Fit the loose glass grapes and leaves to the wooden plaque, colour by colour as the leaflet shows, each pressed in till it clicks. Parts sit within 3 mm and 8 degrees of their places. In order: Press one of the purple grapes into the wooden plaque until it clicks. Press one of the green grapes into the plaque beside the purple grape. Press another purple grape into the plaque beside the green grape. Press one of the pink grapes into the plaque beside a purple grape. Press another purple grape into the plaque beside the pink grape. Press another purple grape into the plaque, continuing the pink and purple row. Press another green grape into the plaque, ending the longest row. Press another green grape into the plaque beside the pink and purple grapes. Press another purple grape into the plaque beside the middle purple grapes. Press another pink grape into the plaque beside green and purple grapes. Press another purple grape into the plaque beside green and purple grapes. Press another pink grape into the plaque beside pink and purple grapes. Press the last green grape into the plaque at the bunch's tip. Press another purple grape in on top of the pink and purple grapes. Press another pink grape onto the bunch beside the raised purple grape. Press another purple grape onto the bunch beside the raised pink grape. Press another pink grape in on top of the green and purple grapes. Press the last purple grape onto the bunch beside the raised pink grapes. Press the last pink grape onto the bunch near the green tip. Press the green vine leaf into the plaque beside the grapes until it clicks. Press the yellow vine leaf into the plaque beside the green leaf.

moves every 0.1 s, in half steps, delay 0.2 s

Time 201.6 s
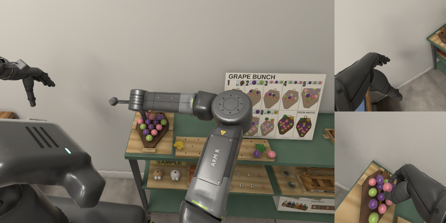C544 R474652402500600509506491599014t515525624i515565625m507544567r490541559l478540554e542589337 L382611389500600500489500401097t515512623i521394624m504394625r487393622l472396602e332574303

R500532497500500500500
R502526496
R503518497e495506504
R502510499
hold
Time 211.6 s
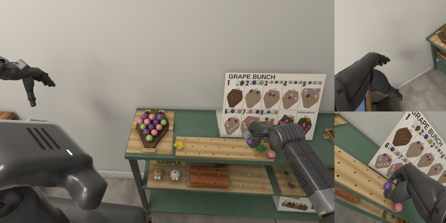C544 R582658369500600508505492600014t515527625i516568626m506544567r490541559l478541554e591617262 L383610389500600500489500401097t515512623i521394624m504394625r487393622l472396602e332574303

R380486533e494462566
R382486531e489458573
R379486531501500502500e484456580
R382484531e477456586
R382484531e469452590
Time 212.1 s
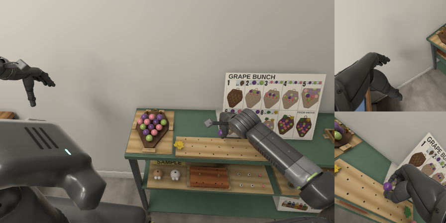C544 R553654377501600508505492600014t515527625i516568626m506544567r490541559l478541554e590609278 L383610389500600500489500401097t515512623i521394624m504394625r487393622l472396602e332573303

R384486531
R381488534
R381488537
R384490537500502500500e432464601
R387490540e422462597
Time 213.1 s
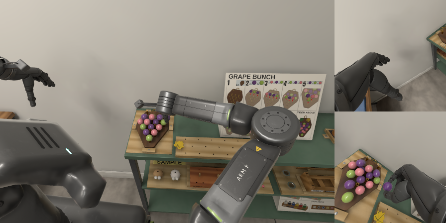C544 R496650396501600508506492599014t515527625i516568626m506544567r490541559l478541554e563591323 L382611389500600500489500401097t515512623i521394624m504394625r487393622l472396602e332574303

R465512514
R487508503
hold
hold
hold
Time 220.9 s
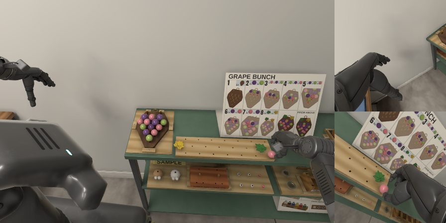C544 R608668362500600509505491599022t515521624i515573625m507543574r490540566l478539559e590619258 L383610389500600500489500401097t515512623i521394624m504394625r487393622l472396602e332574303

R500508500t500511500i501489500
Rt500502500i500497500
Rt500503499i501496499m500500498r500500498l500500499
Rm500500497r500500497l501500497
R498500501t500506499i500494499m500500497
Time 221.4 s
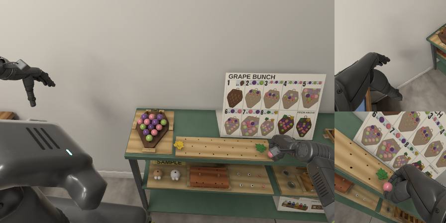C544 R608672362501600509505491599014t515526624i515567626m507543574r490540566l478539559e590619259 L383610389500600500489500401097t515512623i521394624m504394625r487393622l472396602e332574303

Rm500500497r500500497l501501497
R497494500i500495499m500500497r500500497
R499484498m500500497l500501498
R498472501m500500497r500501498l500501498
R495464504
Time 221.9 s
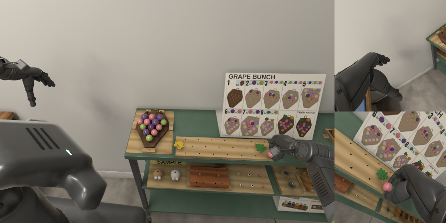C544 R608672362501600509505491599014t515526624i515567625m507543570r490540562l479540556e590619259 L383610389500600500489500401097t515512623i521394624m504394625r487393622l472396602e332574303

R485456510
R472450519m500501499r500501499
R448448529
R424452534
R401460533
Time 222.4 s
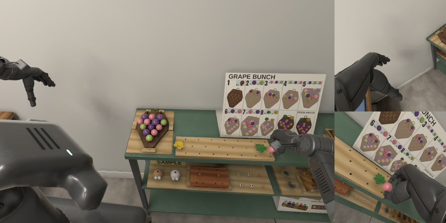C544 R606664364501600509505491599014t515526624i515567625m507544567r490541560l479541554e590618259 L383610389500600500489500401097t515512623i521394624m504394625r487393622l472396602e332574303

R390472529
R385482526
R383486524
R383488524e498472544 Le500500500
R383488524e496464551
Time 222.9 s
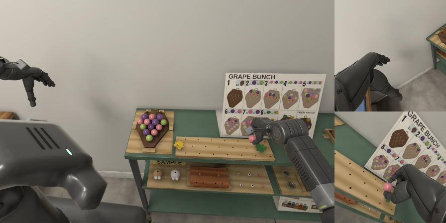C544 R583656371501600509505491599014t515526624i515567625m507544566r490542559l479541554e591616265 L383610389500600500489500401097t515512623i521394624m504394625r487393622l472396602e332574303

R385484526
R385488523
R383488524500500503500
R385490523e479456576
R386488524
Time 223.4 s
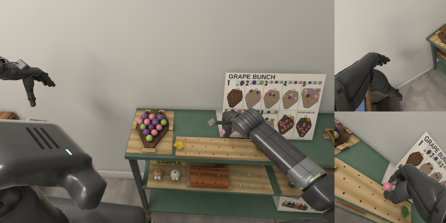C544 R555653377501600509505491599014t515526624i515567625m507544566r490542559l479541554e590608278 L383610389500600500489500401097t515512623i521394624m504394625r487393622l472396602e332574303

R385486523
R385488523500502500500
R385490523e445458595
R385492523e440460592
R386490524e431462589
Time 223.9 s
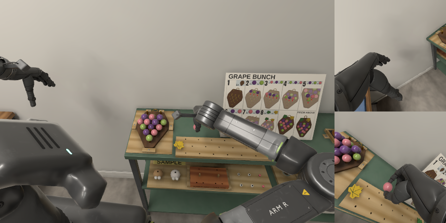C544 R527651383500600509506491599014t515526624i515567625m507544566r490542559l479541554e582598299 L383610389500600500489500401097t515512623i521394624m504394625r487393622l472396602e332574303

R385494523e424468587
R385494523
R388498520
R391498521
R409504518e421488555
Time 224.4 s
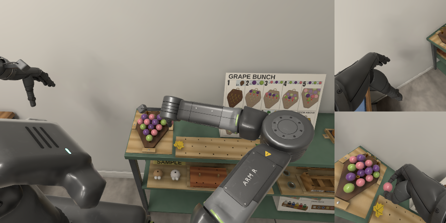C544 R499650389501600508506491599014t515526624i515567625m507544566r490542559l479541554e565589320 L382610389500600500489500401097t515512623i521394624m504394625r487393622l472396602e332574303

R434512512e436496542
R463512506
hold
hold
R503498497
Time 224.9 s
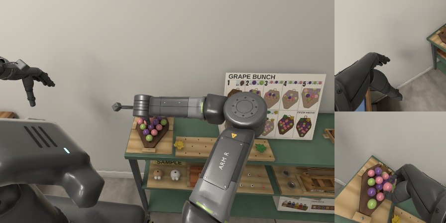C544 R479652393501600508506492599014t515526624i515567625m507544566r490542559l479541554e549587333 L382610389501600500489500401097t515512623i521394624m504394625r487393622l472396602e332573303

hold
hold
hold
R505498496
hold
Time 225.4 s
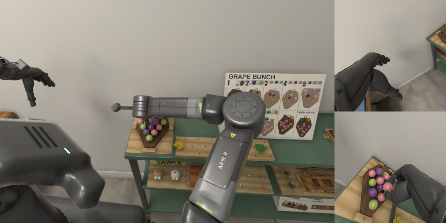C544 R478652393500600509506491599014t515526624i515567625m507544566r490542559l479541554e548588334 L382611389500600500489500401097t515512623i521394624m504394625r487393622l472396602e332573303

hold
R503496497
hold
hold
R502518499
R502538499
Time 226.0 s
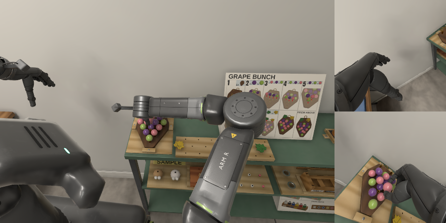C544 R479652393500600509506491599014t515526624i515567625m507544566r490542559l479541554e549588333 L382611389500600500489500401097t515512623i521394624m504394625r487393622l472396602e332573303

R502546496
R503534497
R502522499
R500518497
R500510497
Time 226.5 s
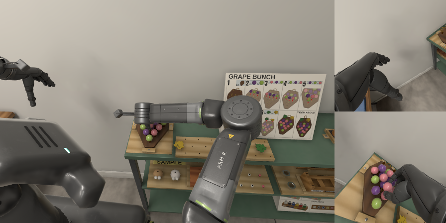C544 R479660393500600509506491599014t515526624i515567625m507544566r490542559l479541554e549592335 L382611389500600500489500401097t515512623i521394624m504394625r487393622l472396602e332573303

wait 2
R503498497
hold
R503502497t502515496i502486496m500500501
R503510497t504528490i505473489e494500502
R502518499t505539482i507462481m500500499r499500499l500500499
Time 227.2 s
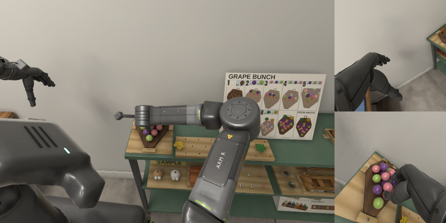C544 R479662393500600509506491599014t515526624i515566625m507544566r490542559l479541554e548594336 L382611389500600500489500401097t515512623i521394624m504394625r487393622l472396602e332573303

R500524497m500500498r499501498l500500498
R500528497m500500497r500501497l500501498
hold
Ri506462481m500501498
R504524499
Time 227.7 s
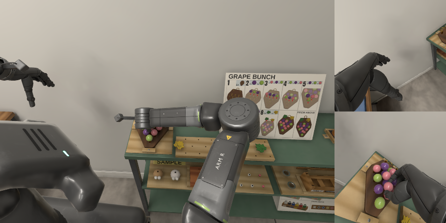C544 R478664393500599510506490599012t514528623i516566625m507544564r490542557l478541552e548594336 L382610389501600500489500401097t515512623i521394624m504394625r487393622l472396602e332574303

hold
R504522499t504529489i505470488
R504510499t501510497i501489497
R504500499t500499500i501500500
R504496499i501501500
R504490499t500499500i501502500
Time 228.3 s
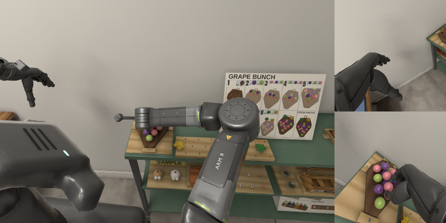C544 R478663393500600510506490599013t514528623i515567625m507545563r490543557l478542551e548594336 L382611389501600500489500401097t515512623i521394624m504394625r487393622l472396602e332574303

R503474497t500499500i500502500
R502454499t500495500i500505500m500499502r500499501l500499501
R500448497t501495500i500504500m500498506r500499504l500500503e501470489
R502454499t501496501m500498507l500498505e499474490
R503472497m499499507l500499503e499482493
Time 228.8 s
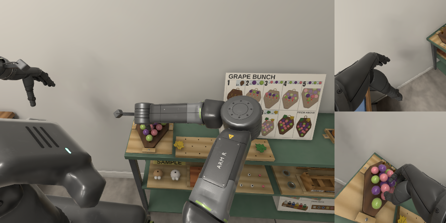C544 R479658393500600509506491599020t514523623i516571625m507545564r490542557l478541552e549592335 L382610389500600500489500401097t515512623i521394624m504394625r487393622l472396602e332574303

Ri499500500m499500505r500498504l501498504
Rm500501504
Rr500498503l501499503
Rr500500502
Rt500499500i500502500
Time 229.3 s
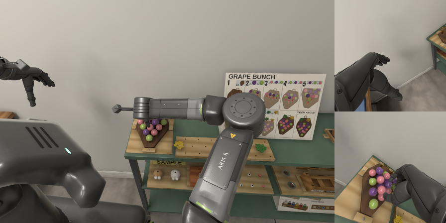C544 R479653393500600509506491599023t515520624i515573625m506543573r490540564l479539558e549588334 L382610389500600500489500401097t515512623i521394624m504394625r487393622l472396602e332574303

Rt500493502i500510502
Rt500481501i500520501
Rt500473499i500527498r500500501
Rt501475497i501522497
hold
hold
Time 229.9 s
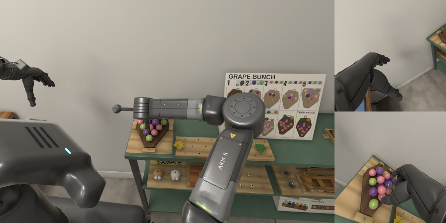C544 R479653393500600509506491599050t515503626i515593626m507544574r490540565l479539559e549588334 L382611389500600500489500401097t515512623i521394624m504394625r487393622l472396602e332574303

hold
hold
R522492494t499510501i499495501
R547488491500498500500t499516501i499490501
R582490485502492499500t500515498i500489501
R608496481500484497500t500512493i500487496e591514431
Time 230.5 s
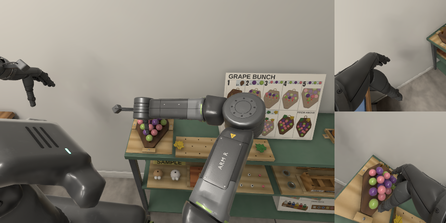C544 R480653393501600509506491599069t515490623i515604624m507544574r490540566l479539559e549588333 L382611389501600500489500401097t515512623i521394624m504394625r487393622l472396602e332574303

R619498479502478496500t500511486i500487489e597518416
R624496478500476494500t501508490i500489490e593520406
R621498477500474494500t501508499i501491498m500500499r500501499l500500499e585530403
R619498479500472494500t500501497i500500498m499500500r500501500l500500501e575534400
R622500479502468493500t500504496i500498499l500500501e565536398
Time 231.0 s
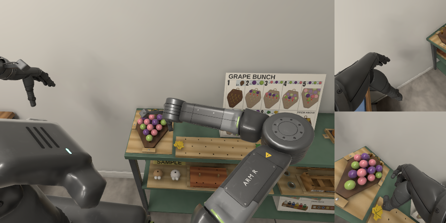C544 R504652389502600510492491599035t515513612i515582616m507544574r490540566l479539559e570592316 L383610389500600500489500401097t515512623i521394624m504394625r487393622l472396602e332574303

R622500479502468493500t500512492i501489495m500500498r500500498l500501499e552536404
R622498479502466493500t501520493i503478493m500500497r500500497l501500497e542538411
R622498479501464492500i503481494l501500497
R622498479502462490500t500489502i499510498m500500502r500500502l500500501
R622498479502462490500t500488501i498513498r500500502l500500502
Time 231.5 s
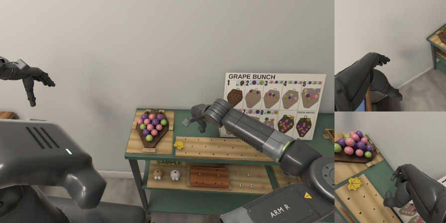C544 R534652384504599511467491594014t516526607i517568612m506544572r491540564l479539558e585600292 L383610389500600500489500401097t515512623i521394624m504394625r487393622l472396602e332574303

R622498479501462492500t500484502i498516499
R622498479501462492500t499491502i499508501m500500501r499500501l500500501
R621498480501462492500
R618500480501464492500r500500501
R621500480501464492500e497498508
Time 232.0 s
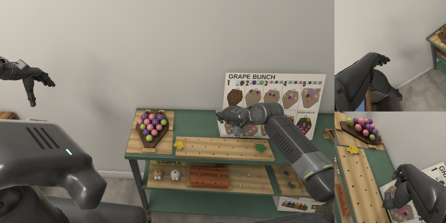C544 R564652379507599514439493579029t516517608i516578609m506544574r490540565l479539559e590609279 L383610389500600500489500401097t515512623i521394624m504394625r487393622l472396602e332574303

R618504480502466490500e494492521
R615518480503468492500e495494531
R603540482502470493500
R569570488499472493500
R534592494499474493500
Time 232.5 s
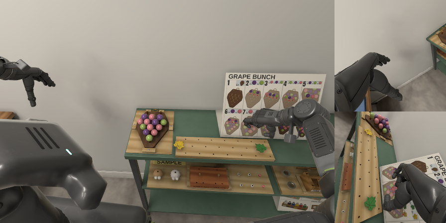C544 R593654375508598518419496558033t515514609i515580610m506544574r490540566l479539559e589609281 L383610389500600500489500401097t515512623i521394624m504394625r487393622l472396602e332574303

R511588498502478493500
R503562497502482493500
R499530498502488496500
hold
hold
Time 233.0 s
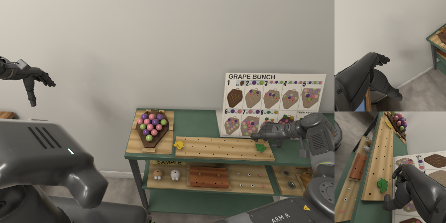C544 R603672373508597521409499540033t515514609i515580610m506544574r490540566l479539559e588614290 L383610389500600500489500401097t515512623i521394624m504394625r487393622l472396602e332574303

hold
hold
hold
R497496500
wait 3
R497510500500502500500
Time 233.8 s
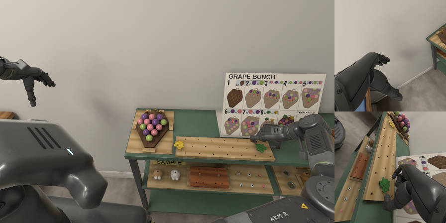C544 R603673373508597521408500538033t515514609i515580610m506544574r490540566l479539559e588614291 L383610389500600500489500401097t515512623i521394624m504394625r487393622l472396602e332574303

R497520500
R496524498500502500500
R497520500t501502497i501498497
R497514500t500502500i500498499
R499510498t500502498i500499498
Rt500502500i500498500e500492506
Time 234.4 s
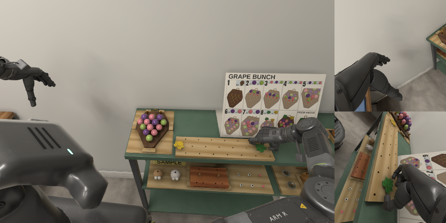C544 R602678373509597521408500539032t515514609i516579610m506544574r490540566l479539559e588615291 L383610389500600500489500401097t515512623i521394624m504394625r487393622l472396602e332574303

R499500498t501505499i501495499m500500497r500500498l500500498
Rt501507499i501493499r500500497l501500497
Rt501500499i500502500m500500501r500500501l500500501
Rt499498500i500498499r500500502l500500502
R500500500t500501500i501495499m500499500r499500500l500501500
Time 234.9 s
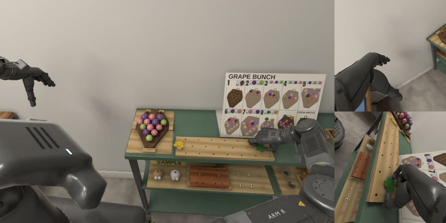C544 R602679373508597521408500539026t516519607i516576608m506544572r490540564l479539558e587615291 L383610389500600500489500401097t515512623i521394624m504394625r487393622l472396602e332574303

Rt500505500i501492498m500500497r500500497l501500497
Ri501492498l501500497
Rt500507498i501491498m500500497r500500497l501500498
Rm500500497r500500497l500500498
Rm500500497l500500498
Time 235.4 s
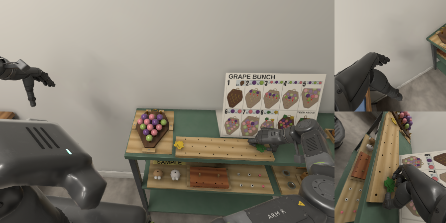C544 R602679373509597521408500539026t516518607i516574607m506544571r490540563l479539557e587615292 L383610389500600500489500401097t515512623i521394624m504394625r487393622l472396602e332574303

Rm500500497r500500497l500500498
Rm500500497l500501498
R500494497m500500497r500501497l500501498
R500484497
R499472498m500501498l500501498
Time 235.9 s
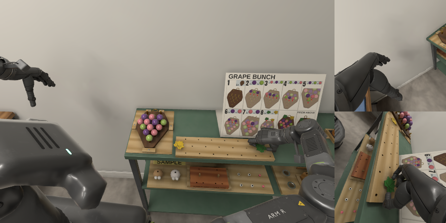C544 R602679373509597521408500539025t516519607i516574607m506544566r490540559l479540553e587615292 L383610389500600500489500401097t515512623i521394624m504394625r487393622l472396602e332574303

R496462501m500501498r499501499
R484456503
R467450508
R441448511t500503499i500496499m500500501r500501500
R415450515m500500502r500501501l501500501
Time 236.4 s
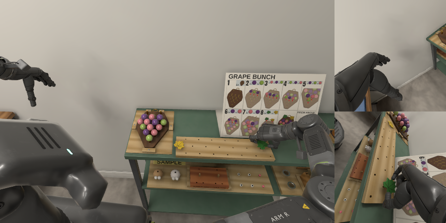C544 R601672374509597521408500539025t516519607i517573607m506545563r490542557l478541551e588613290 L383610389500600500489500401097t515512623i521394624m504394625r487393622l472396602e332574303

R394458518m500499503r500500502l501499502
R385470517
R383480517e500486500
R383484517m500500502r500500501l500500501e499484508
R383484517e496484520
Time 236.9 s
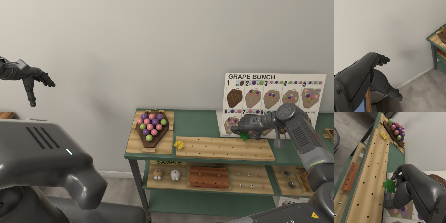C544 R578663378509597521408500539025t516519607i516573608m506544566r490542559l479540553e589610286 L383610389500600500489500401097t515512623i521394624m504394625r487393622l472396602e332574303

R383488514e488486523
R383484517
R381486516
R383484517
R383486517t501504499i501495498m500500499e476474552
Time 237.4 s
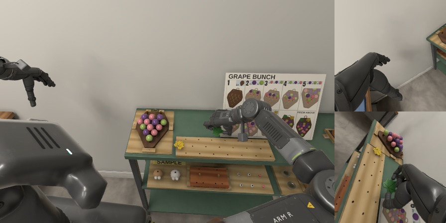C544 R550660382509597521408500539025t516519607i516574608m506544568r490542560l478540554e587606290 L383610389500600500489500401097t515512623i521394624m504394625r487393622l472396602e332574303

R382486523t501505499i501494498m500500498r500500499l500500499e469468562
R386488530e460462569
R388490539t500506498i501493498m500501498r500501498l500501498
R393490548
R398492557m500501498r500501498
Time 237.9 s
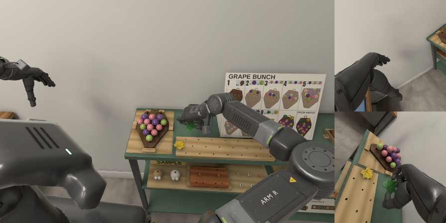C544 R522657388509597520408500539025t517519607i517573607m506544566r490542559l478540553e580600304 L383610389500600500489500401097t515512623i521394624m504394625r487393622l472396602e332574303

R406494566e427484584
R410496573e419488584
R412496579e413496580
R416496580e412508576
R416496583e404514570
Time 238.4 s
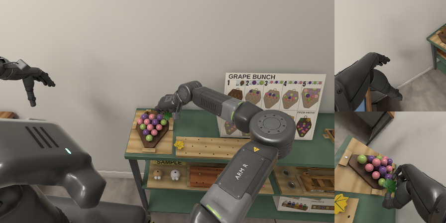C544 R497656404509598520408500539025t517519607i517573607m506545564r490543557l478541552e564595324 L382611389500600500489500401097t515512623i521394624m504394625r487393622l472396602e332573303

R422500581
R425500578
R436504566
R454512548
R477512528
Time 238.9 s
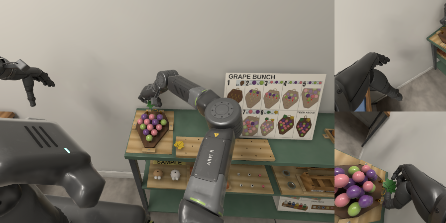C544 R477657424509598520408500539025t517519607i517573607m506545564r490543557l478541552e540599341 L382611389500600500489500401097t515512623i521394624m504394625r487393622l472396602e332573303

hold
R501498502
hold
hold
hold
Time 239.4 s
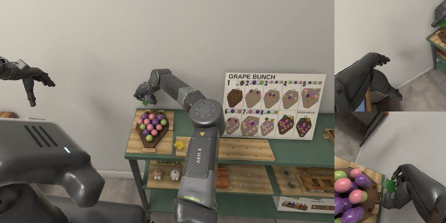C544 R472659430509597521408500539025t517519607i517573607m506545564r490543557l478541552e530604346 L382610389500600500489500401097t515512623i521394624m504394625r487393622l472396602e332573303

hold
R503498497
R505498496
hold
hold
hold
